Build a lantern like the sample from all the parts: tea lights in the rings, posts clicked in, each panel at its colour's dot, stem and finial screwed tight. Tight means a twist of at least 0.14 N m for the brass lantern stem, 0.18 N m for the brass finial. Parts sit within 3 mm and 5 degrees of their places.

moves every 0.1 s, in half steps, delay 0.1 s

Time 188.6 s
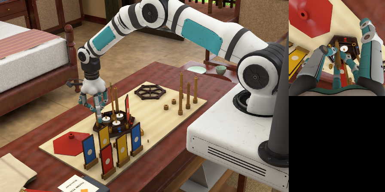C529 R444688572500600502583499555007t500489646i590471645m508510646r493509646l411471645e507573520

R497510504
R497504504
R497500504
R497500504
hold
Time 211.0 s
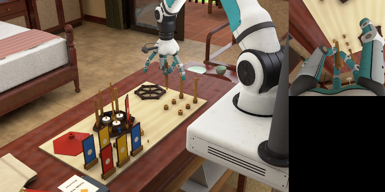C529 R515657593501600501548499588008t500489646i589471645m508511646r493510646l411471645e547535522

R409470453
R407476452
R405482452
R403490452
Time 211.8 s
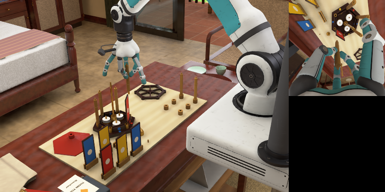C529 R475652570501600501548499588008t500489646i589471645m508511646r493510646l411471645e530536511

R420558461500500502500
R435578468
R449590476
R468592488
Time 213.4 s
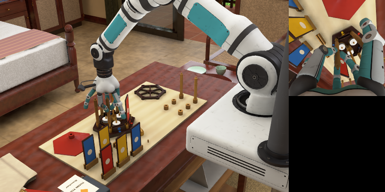C529 R458682561500600500548500588008t500489646i589471645m508511646r493510646l411471645e514554515

R500512500
R498514502
R498516502
R497516504
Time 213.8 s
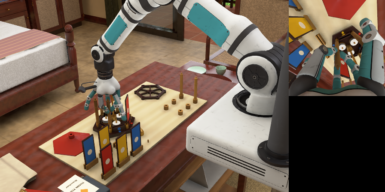C529 R459684561500600501548499588008t500489646i589471645m508511646r493510646l411471645e514555515

hold
R497506504
hold
hold
R497510504
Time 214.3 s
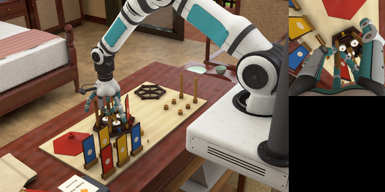C529 R459685561500600501548499588008t500489646i589471645m508511646r493510646l411471645e513556515

R497518504
R498522502
R498520502i500501501m486482485
R497518504
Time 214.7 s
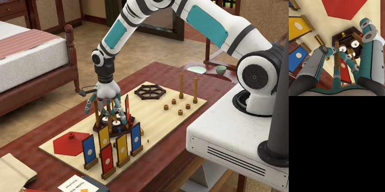C529 R459688561500600501548499588008t500489646i589471645m508511646r493510646l411471645e513557516

R497522504
hold
Rm488482486
R500514502
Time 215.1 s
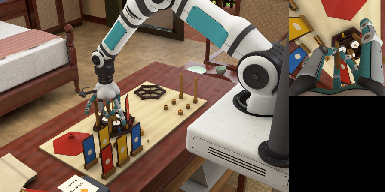C529 R458688561499600502548499588007t500489646i589471645m507510646r493509645l411471645e512558516

R500508502
R500504502
R500500502
R500498502
hold
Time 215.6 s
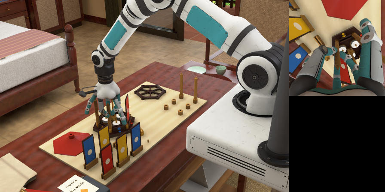C529 R459688561500600501548499588007t500489646i589471645m508510646r494509645l411471645e513557516

hold
Rt500512493m493491494r506491494
R497500504t500499500m500499500r500499500
Rm500501500r500501500
Rr500501499
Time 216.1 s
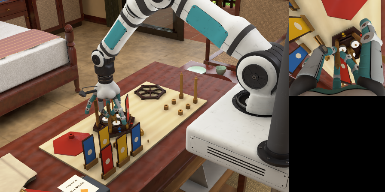C529 R459688561500600501548499588010t500487647i589471645m509511647r493510646l411471645e513557516

Rt500500499m500501499r500501499
Rr499501499
Rt500497499m502502499r498503500
Rr498502500
hold
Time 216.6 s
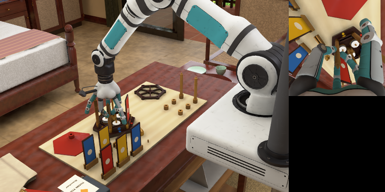C529 R459687561500600501548499588015t500485646i589471645m510513646r492512645l411471645e513557516

Rt500498501i511496493m501501501r499501501l489496494
Ri513495492r499501501l484495491
Ri515495491r499501501l483494489
R498498502i514495490r499501500l488496491
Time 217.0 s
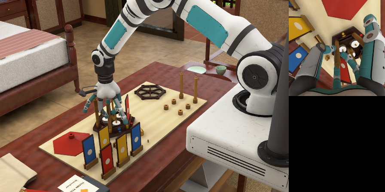C529 R459687561500600501548499588019t500482646i602467638m511515647r490514646l397466637e513557516

R498486502i510497492r499501500l492498493
R497472504t500497500m501502500r498503500l494498495
R497462504i504499496
R499446504
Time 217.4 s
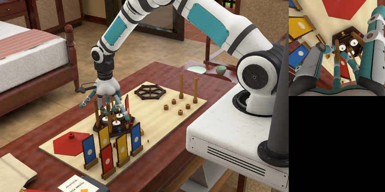C529 R459682561500600502548499588022t500481646i609465633m511515646r489516646l388464630e514555515

R499426504
R511416516498506500500
R532420534498516500500
R553438555498526500500
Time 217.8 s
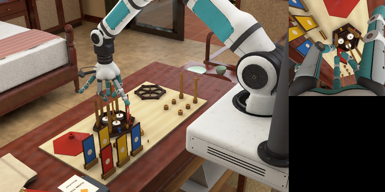C529 R461666563499600501551499586025t500479646i609465633m512516647r488517646l387463629e519546512

R565458567500534500500
R570476572500538500500
R572488572498538500500
R572498572498538498500
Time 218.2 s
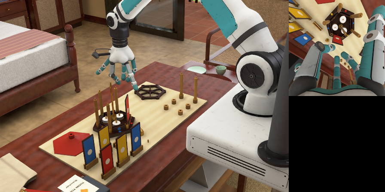C529 R476656577499600501571500570025t500479646i609465633m512516647r488517646l387463629e528540515

R572504574500536498500
R572508574500536500500
R574512573500538500500
R572514572500538498500
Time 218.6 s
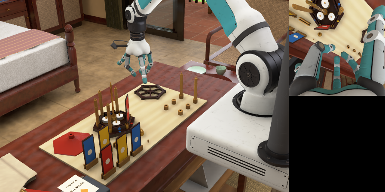C529 R495657594499600500590501544025t500479646i609465633m512516647r488517646l387463629e537542524

R572518572500536498500
R572522574500536500500
R574524575500538500500
R574526573500538498500
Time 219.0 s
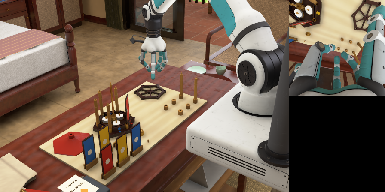C529 R509660608499600500598501520025t500479646i609465633m512516647r488517646l387463629e542546531

R572530572500536498500
R572534574502536500500
R572536574502538500500
R568536570500536498500
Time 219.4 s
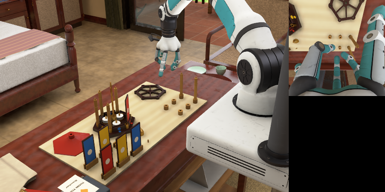C529 R526667623500600500600501492025t500479646i609465633m512516647r488517646l387463629e549556540

R562536562500530498500
R548532550500524498500
R530524536502516500500
R514516521502508500500
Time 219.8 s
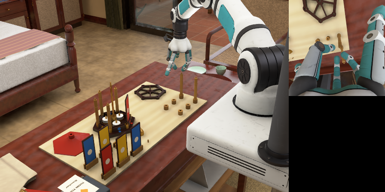C529 R539673635500600499596500470025t500479646i609465633m512516647r488517646l387463629e555568548

R504508511
hold
hold
R497502504
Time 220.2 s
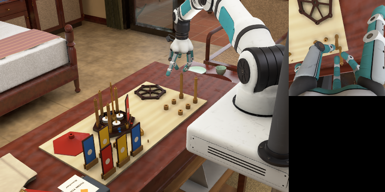C529 R540674636500600500595500468025t500479646i609465633m512516647r488517646l387463629e556571549

hold
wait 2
R498516502
R500530500
R500544500
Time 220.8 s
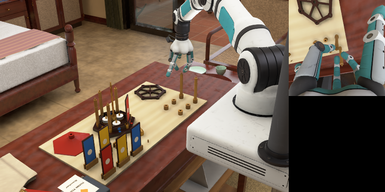C529 R540676636500600500595500468025t500479646i609465633m512516647r488517646l387463629e556571549

R498552502
R497558504
R497556506
R497544506
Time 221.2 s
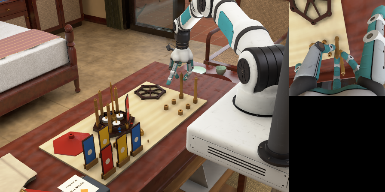C529 R540687636500600500595500468025t500479646i609465633m512516647r488517646l387463629e556577550

R497530504
R497518504
hold
hold
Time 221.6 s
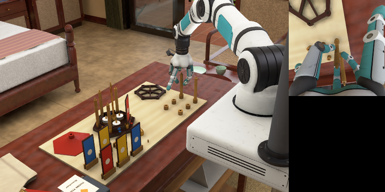C529 R540692636500600500595500468025t500479646i609465633m512516647r488517646l387463629e555581552

Rt500501500m499499500r501499500
Rt500505500m497496500r502496500
hold
Rt500505500m497496500r503496500
Rt500505500m497496500r503496500
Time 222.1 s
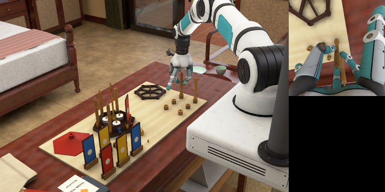C529 R540692636500600500595500468018t500483646i609465633m510513647r490514647l387463629e555581551

Rt500505500m497496500r503496500
Rt500505500m497495500r503496500
Rt500501499m499498499r501499499
Rt500510494i502499498m494492494r505493495l501501501
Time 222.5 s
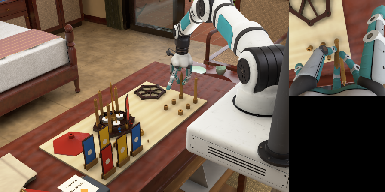C529 R540692636500600500595500468011t500487648i609465633m508511648r492511648l387463629e555581551

Rt500519487i499500500m489485488r510486489l504501504
Rt500525482i496501503m486481484r513482485l506502505
Ri495502504l506502505
Ri496501503l506502505
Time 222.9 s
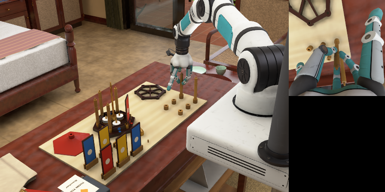C529 R540692636500600500595500468008t500488646i604466637m507510646r493510646l392465633e555581551

Rt500523484i498501501l506502505
Rl506502505
R497500504i501500499l506502504
R497490504
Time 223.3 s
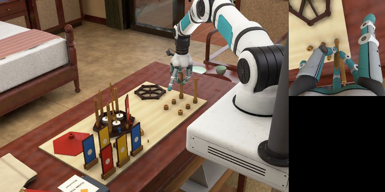C529 R540692636500600500595500468008t500489646i597469642m507510646r493510646l398467639e555581551

R497480504
R497468504i504499498l503501502
R494458499l505502503
R482442487
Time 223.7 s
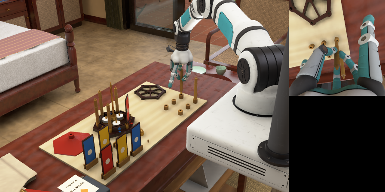C529 R540686636500600501595500468008t500489646i597469642m507510646r493510646l403468641e556578551

R469434472
R453432455i499500500
R443440443
R437450435i498500501l502500501
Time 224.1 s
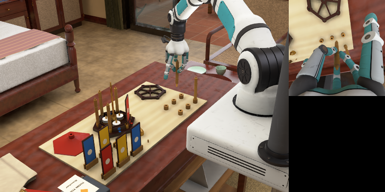C529 R533671627500600501595500468008t500489646i598468641m507510646r493510646l406470643e553563545

R433458433i496501502
R432464430
R430468428
R428474428i496501502
